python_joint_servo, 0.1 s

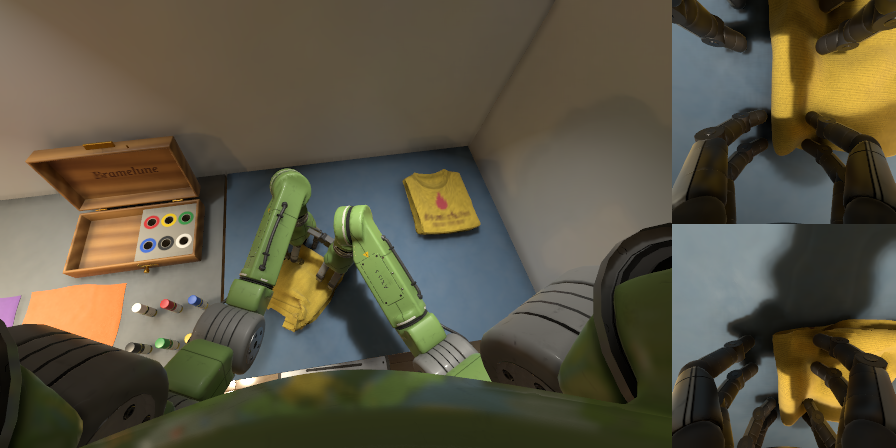R joints -26 -24 33 95 144 126 23, 343 -31 21, -2 15 -99, -77 63 11, 64, tips 18 -40 146, 18 40 146, -18 40 146, -18 -40 146. L joints -21 -14 50 61 53 -134 32, 409 56 20, -16 0 -99, -76 63 12, 42, tips 18 31 146, 18 -27 147, -18 -26 146, -18 29 146. Torso joints 738. Base. Head -6 63. Camera 94 -6 785, 45 -5 -89, -10 -100 0
right.servo_j([-0.449, -0.427, 0.583, 1.656, 2.510, 2.202, 0.399])
right.gripper.move(0.064)
right.move_thumb(0.018, -0.040, 0.146)
right.move_index(0.018, 0.040, 0.146)
right.move_middle(-0.018, 0.040, 0.146)
right.move_ring(-0.018, -0.040, 0.146)
left.servo_j([-0.364, -0.242, 0.867, 1.070, 0.925, -2.335, 0.556])
left.gripper.move(0.042)
left.move_thumb(0.018, 0.031, 0.146)
left.move_index(0.018, -0.027, 0.147)
left.move_middle(-0.018, -0.026, 0.146)
left.move_ring(-0.018, 0.029, 0.146)
torso.move(0.738)
base.move(0.000, 0.000, 0.000)
head.move(-0.100, 1.099)

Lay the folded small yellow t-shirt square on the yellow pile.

right.servo_j([-0.443, -0.424, 0.578, 1.652, 2.521, 2.195, 0.397])
right.gripper.move(0.067)
right.move_thumb(0.019, -0.043, 0.146)
left.servo_j([-0.363, -0.238, 0.861, 1.069, 0.921, -2.327, 0.549])
left.gripper.move(0.041)
left.move_thumb(0.018, 0.030, 0.145)
left.move_index(0.018, -0.028, 0.147)
left.move_middle(-0.018, -0.027, 0.146)
left.move_ring(-0.018, 0.030, 0.147)
